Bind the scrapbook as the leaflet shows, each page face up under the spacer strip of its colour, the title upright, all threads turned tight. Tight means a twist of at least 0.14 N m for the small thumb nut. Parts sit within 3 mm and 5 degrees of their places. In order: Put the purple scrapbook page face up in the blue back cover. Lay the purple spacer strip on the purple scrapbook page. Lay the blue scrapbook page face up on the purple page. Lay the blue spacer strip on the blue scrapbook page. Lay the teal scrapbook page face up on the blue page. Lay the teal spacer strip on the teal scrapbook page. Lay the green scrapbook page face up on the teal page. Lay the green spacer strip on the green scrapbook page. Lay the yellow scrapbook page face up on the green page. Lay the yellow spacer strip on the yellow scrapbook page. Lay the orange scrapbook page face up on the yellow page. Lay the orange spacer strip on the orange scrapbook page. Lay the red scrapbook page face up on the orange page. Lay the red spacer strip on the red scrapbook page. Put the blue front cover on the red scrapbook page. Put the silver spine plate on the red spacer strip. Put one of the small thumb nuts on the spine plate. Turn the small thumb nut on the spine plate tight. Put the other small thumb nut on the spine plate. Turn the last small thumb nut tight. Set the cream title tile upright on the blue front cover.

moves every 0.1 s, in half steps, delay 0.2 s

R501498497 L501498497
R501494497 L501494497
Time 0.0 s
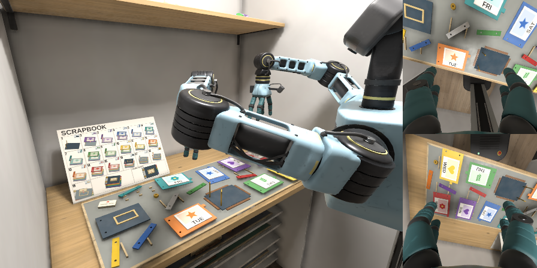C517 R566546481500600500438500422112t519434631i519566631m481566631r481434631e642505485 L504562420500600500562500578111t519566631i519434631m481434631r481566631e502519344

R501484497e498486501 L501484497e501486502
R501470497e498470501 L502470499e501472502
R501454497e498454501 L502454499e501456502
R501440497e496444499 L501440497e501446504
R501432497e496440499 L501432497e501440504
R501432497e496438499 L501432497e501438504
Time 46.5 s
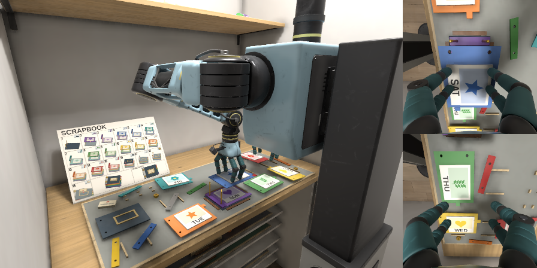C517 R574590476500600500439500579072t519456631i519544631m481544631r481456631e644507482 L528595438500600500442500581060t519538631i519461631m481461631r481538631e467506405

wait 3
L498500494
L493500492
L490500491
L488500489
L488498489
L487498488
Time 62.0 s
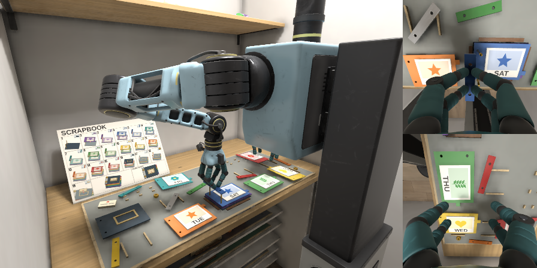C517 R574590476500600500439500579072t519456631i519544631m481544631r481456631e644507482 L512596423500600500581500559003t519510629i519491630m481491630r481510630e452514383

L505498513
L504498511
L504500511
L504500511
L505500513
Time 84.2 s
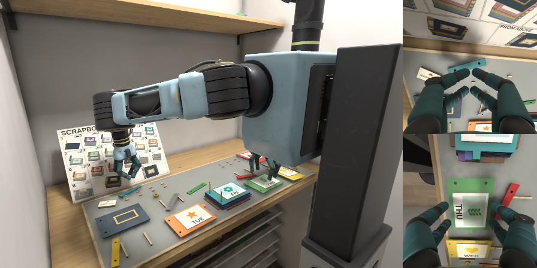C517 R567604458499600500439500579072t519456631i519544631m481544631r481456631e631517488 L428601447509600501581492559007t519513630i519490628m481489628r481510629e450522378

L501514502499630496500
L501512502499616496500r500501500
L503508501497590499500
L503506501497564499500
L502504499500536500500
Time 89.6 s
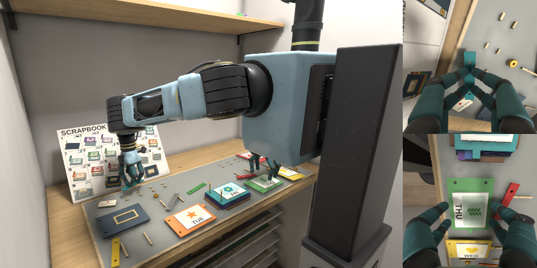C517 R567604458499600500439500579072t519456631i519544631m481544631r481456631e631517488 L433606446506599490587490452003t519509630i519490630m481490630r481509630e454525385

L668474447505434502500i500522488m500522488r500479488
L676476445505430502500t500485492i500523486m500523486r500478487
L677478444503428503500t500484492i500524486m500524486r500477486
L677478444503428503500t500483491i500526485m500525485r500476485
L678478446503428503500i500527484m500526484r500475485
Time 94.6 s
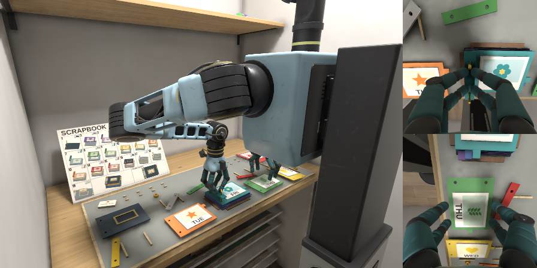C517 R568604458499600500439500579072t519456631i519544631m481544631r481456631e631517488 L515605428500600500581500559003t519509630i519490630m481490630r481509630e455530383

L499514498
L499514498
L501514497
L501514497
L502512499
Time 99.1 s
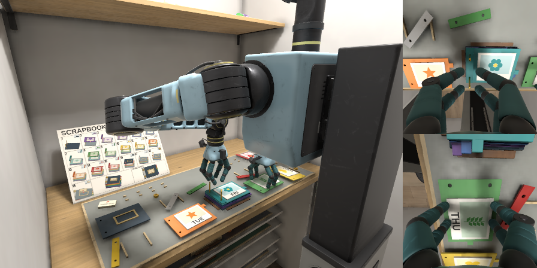C517 R567613458500600501439499579069t519457631i519543631m481543631r481457631e627522488 L514594428500600500581499559018t519517631i519483631m481483631r481517631e454526383

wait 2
R499492498e494492502 L489498500501508502500t500497499i500504499m500504499r500497499
R492478494 L475498500501520502500t500493498i500510497m500510497r500491497
R474452486 L448494503500542500500t500497499i500504499m500504499r500496499
R452430472500502500500 L423492504500566500500t500494498i500508497m500508497r500492497
R425428454 L391490504500590500500t500502501i500496502m500496502r500503502
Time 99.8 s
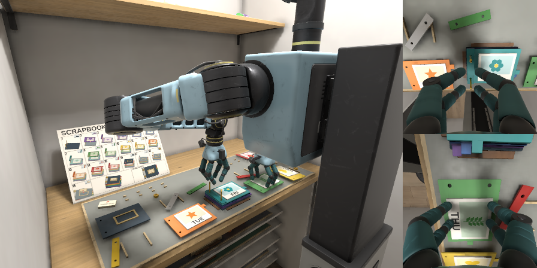C517 R567612458500600500439500579061t519461631i519538631m481538631r481461631e627521488 L513594428500600500583500556011t519514630i519487630m481486630r481514630e453525382

R399436442 L370488505500608500500i500495502r500504502
R379450432499502498500 L357486508500618500500m500495502
R369458427e342504492 L353486509502622499500
R377464429498502501500 L363488508500614500500e485466446
R393470436499502503500 L381488506501600502500
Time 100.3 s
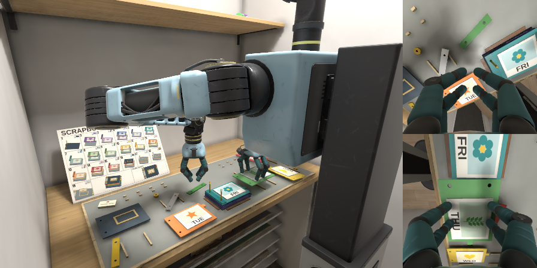C517 R551600450500600501440500580061t519462631i519538631m481538631r481461631e610519491 L492592430501600500600499499011t519514631i519486631m481486631r481514631e448518370

R421480451 L412490503501576502500
R446492466 L442492503501552502500
L469496502501530502500
R488502491
L498500501
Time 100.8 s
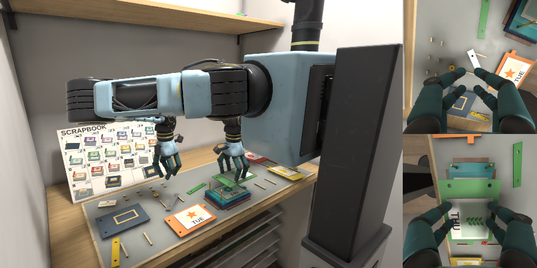C517 R531595439501600500441500581061t519462631i519538631m481538631r481461631e587520487 L470590431501600500579499439013t519514631i519485631m481485631r481515631e445514362

L502500499500502500500
hold
hold
R502498499
hold
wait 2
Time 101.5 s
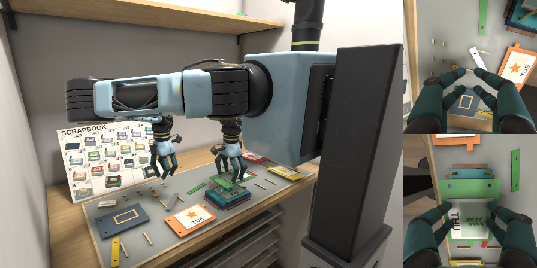C517 R529595438500600500441500581061t519462631i519538631m481538631r481461631e585520486 L468590431501600500575499434013t519514631i519485631m481485631r481515631e445513361

R503500501
L504498501
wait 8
R497498497
R494498494
R490498491
R490498489
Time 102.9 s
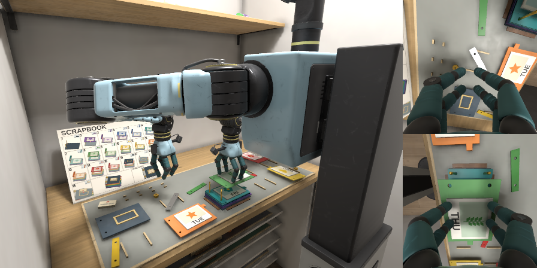C517 R529595438500600500441500581061t519462631i519538631m481538631r481461631e585520486 L468590432501600500575499434013t519514631i519485631m481485631r481515631e445513361

R490498489
R490498491
R490498491
R491500493
R494506494
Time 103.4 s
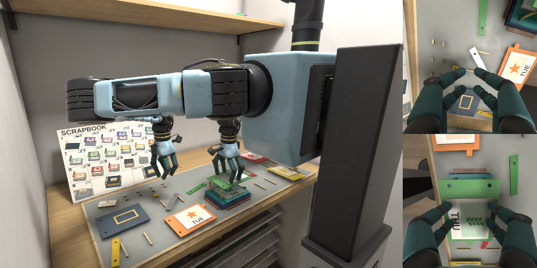C517 R526595436500600500441500581061t519462631i519538631m481538631r481461631e582521485 L468590431501600500575499434013t519514631i519485631m481485631r481515631e445513361

R499510496
R502512499
R502514499
R502514499
R502514499
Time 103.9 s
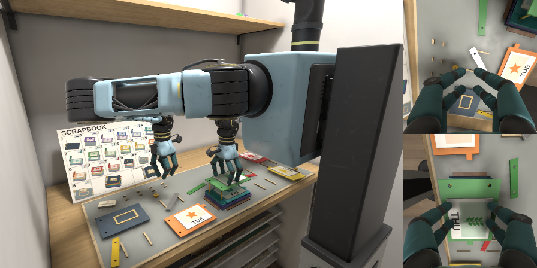C517 R525596435500600500441500581061t519462631i519538631m481538631r481461631e581522484 L468590431501600500575499434013t519514631i519485631m481485631r481515631e445513361

R504514499
R504514499
R502514499
R502514499
R503514501
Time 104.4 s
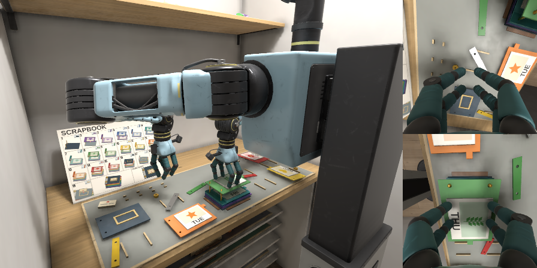C517 R525599435500600500441500581061t519462631i519538631m481538631r481461631e581523483 L468590431501600500575499434013t519514631i519485631m481485631r481515631e445513361

R503514501
R502514499
R504516499
R504516499
R502514499
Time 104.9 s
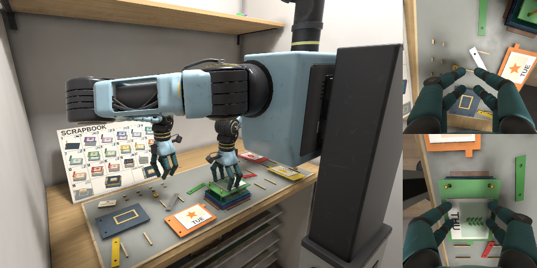C517 R525602435500600500441500581061t519462631i519538631m481538631r481461631e580525483 L468590431501600500575499434013t519514631i519485631m481485631r481515631e445513361

R502514499
R502514499
R502514499
R502514499
R502512499
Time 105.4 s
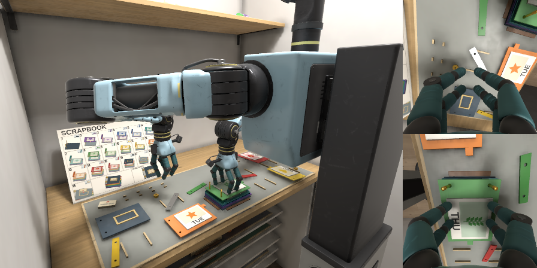C517 R525606435500600500441500581061t519462631i519538631m481538631r481461631e580526482 L468590431501600500575499434013t519514631i519485631m481485631r481515631e445513361

R504510499
hold
hold
hold
R502500499t500523496i500465491m500465491r500535491
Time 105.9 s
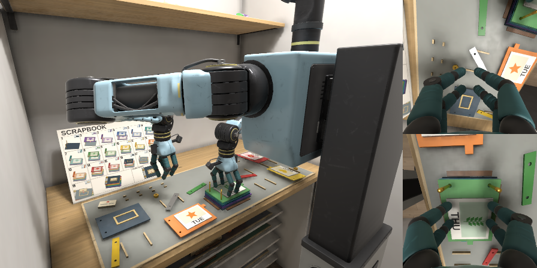C517 R525608435500600500441500581061t519462631i519539631m481538631r481461631e580527482 L468590431501600500575499434013t519514631i519485631m481485631r481515631e445513361

R502498499t500511499i500482498m500482498r500518498
Rt500497500i500501500m500501500r500499500
Rt500493500i500506500m500507500r500493500
R502492499t500492500i500508500m500508500r500492500
R504484501500502500500t500495500
R508472504500512500500t500499500i500503500m500503500r500498500
R518464509500526500500 L504500501
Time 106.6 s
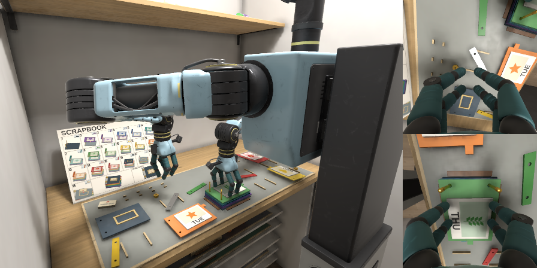C517 R525608435500600500441500581070t519456631i519542631m481543631r481457631e580527482 L468590431501600500575499434013t519514631i519485631m481485631r481515631e445513361

R532460518500552500500m500499500 L513504506
R548460528502578499500 L524510513
R564462537502604499500 L544520529
R574462542500620500500 L566532545
R576464541500624500500 L592546563
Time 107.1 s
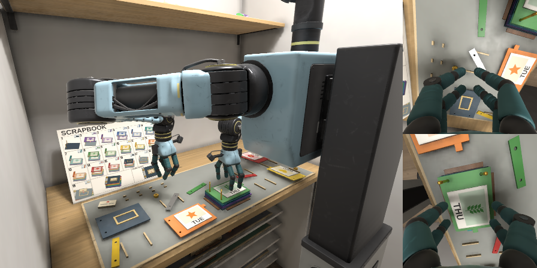C517 R529601437500600500462500593075t519455631i519546631m481545631r481455631e585525485 L469591432501600500575499434013t519514631i519485631m481485631r481515631e446514363

R571468539499614498500 L609556576501500502500
R555478530499590498500 L611556575
R539488520499564498500 L602550566
R523494511501536497500 L577538549
L554526534
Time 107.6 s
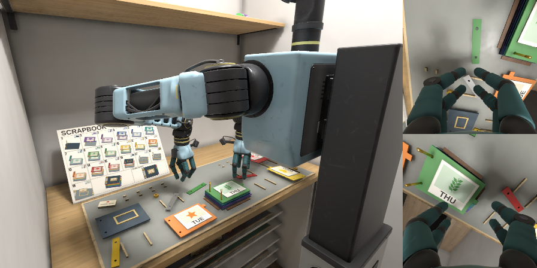C517 R542594445500600500539500592075t519455631i519546631m481545631r481455631e603524489 L486600444500600499575499434013t519515631i519485631m481485631r481515631e451520381

L530516519
R501500497500502500500 L515508507
hold
hold
hold
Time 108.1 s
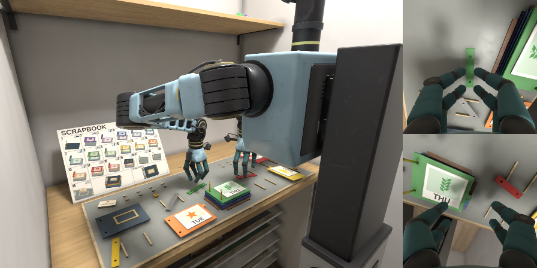C517 R545594447501600500553500585075t519455631i519546631m481545631r481455631e606524490 L497606452500600500575500434013t519515631i519485631m481485631r481515631e458525391

hold
L499500498
hold
R499500496
L497500497
hold
R499498498
hold
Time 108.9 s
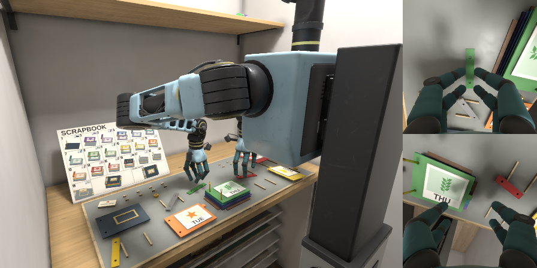C517 R545594447500600500553500585075t519455631i519546631m481545631r481455631e606524489 L497606452500600500575500434013t519515631i519485631m481485631r481515631e458525391

hold
L502508499
L502516499
L501526497
L501530497
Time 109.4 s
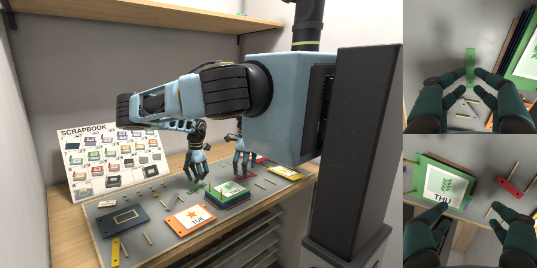C517 R545594447500600500553500585075t519455631i519546631m481545631r481455631e606524489 L496607452500600500575500434013t519515631i519485631m481485631r481515631e458525391

L501532497
L501532497
L501530497
L501526497
L499518498
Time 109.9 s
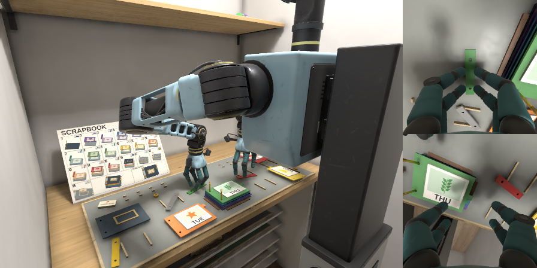C517 R545594447500600500553500585075t519455631i519546631m481545631r481455631e606524489 L496613452500600500575500434013t519515631i519485631m481485631r481515631e459528391

L499510498
hold
hold
Lt500501500
hold
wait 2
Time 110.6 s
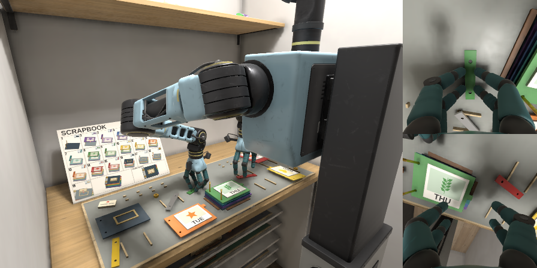C517 R545594447500600500553500585075t519455631i519546631m481545631r481455631e606524489 L496616452500600500575500434014t519515631i519485631m481485631r481515631e460529392

Lt500501500i500501500m500501500
Li500505500m500505500
hold
L501502497i500501500m500501500
Lt500494498i500508496m500508496r500491497
hold
Li500508497
Lt500497499i500506498m500505498r500494498
Lt500498499i500507497m500507497r500493497
Lt500497499i500508497m500508497r500492497
Lt500496499i500509496m500509496r500490496
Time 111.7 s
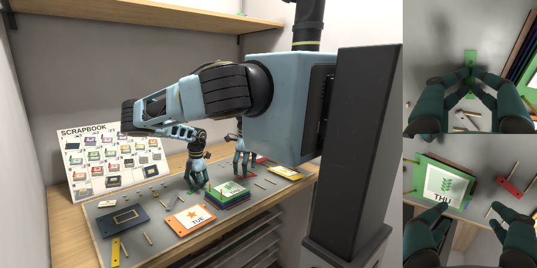C517 R545594447500600500553500585075t519455631i519546631m481545631r481455631e606524489 L496616452500600500575500434003t519511629i519491629m481491629r481511630e460529392

Li500510496m500510496r500489496
Lt500494498i500512495m500512495r500488495
Li500513494m500513494r500486494
R502500499500502500500 Lt500493497i500514493m500514493r500485493
R507500502502512499500 Lt500492496i500515492m500515492r500484492
R517502507502528499500 L501500497t500491496i500516492m500516492r500483492
R533504516502554499500 L501486497t500490496i500517491m500518491r500482491
R548508528501580497500 L504464494500496500500t500490495i500519490m500519490r500480490e491476499
R564510537503606497500 L510426486500480500500
R574512542502624495500 L522398473500460500500t500488494i500521488m500521488r500478488
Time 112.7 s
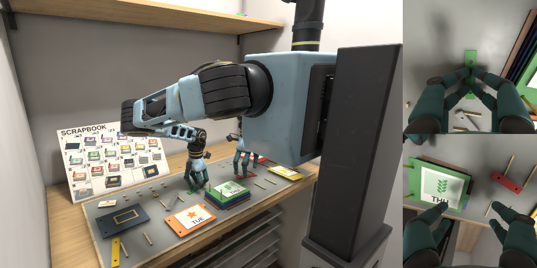C517 R547594448501600500564499577075t519455631i519546631m481545631r481455631e609525489 L496616452500600500575500434003t519511629i519491630m481491630r481511630e460529392

R581512544502634495500 L537392453500428500500
R584512545502640495500e603490479 L549406434500400500500t500486494i500523487m500523487r500476487
R582512546500640494500 L559438420498378501500t500486493i500524486m500524486r500475486
R582512546500640494500 L563466414497366499500t500485493i500525485m500525485r500474485
R582512547498640494500 L563488414497368499500t500484492i500526484m500526484r500473484
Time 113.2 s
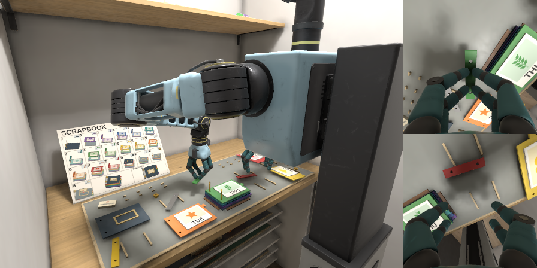C517 R561596456503600500600497505075t519455631i519546631m481545631r481455631e628525487 L501598446500600501593500462003t519511629i519492629m481492630r481511630e455522388

R582512547498640494500 L558498423497378499500t500483491i500527483m500527483r500472483
R582512547496640495500 L546506439498406501500i500528482m500528482r500471482
R582512547496640495500 L532510457500434500500t500482490i500529481m500529481r500470481
R582512547497642497500 L517508475500462500500
R582512547497642497500
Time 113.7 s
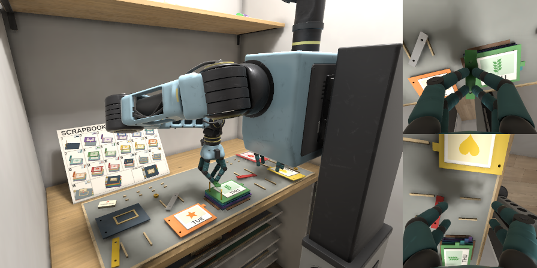C517 R578599466503600494560493420075t519455631i519546631m481545631r481455631e648520479 L513595430500600500589500545003t519511629i519492630m481492630r481511630e454525383

R584512547495640498500
R582512546496638499500
R577510543496628501500
R568508538496614501500
R552506528498586501500e529478462
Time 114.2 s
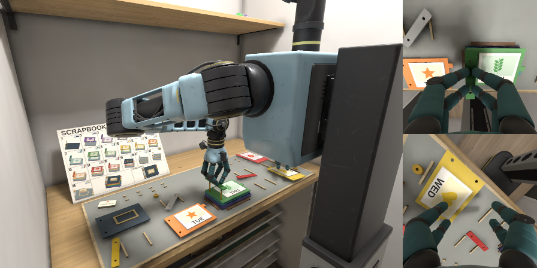C517 R594602476497599490466489406075t519455631i519546631m481545631r481455631e663512467 L515596427500600500581500559003t519511629i519492630m481492630r481511630e454527383

R534504518498560501500e519488474
R518504509500534500500e510496486
Re505500496
hold
hold
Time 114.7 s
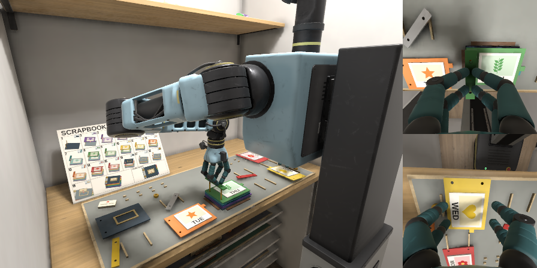C517 R604603481490599492420487441075t519455631i519546631m481545631r481455631e668507459 L515596427500600500581500559003t519511629i519492630m481492630r481511630e454527383

hold
hold
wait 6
L501500496
L500500494
L500504494
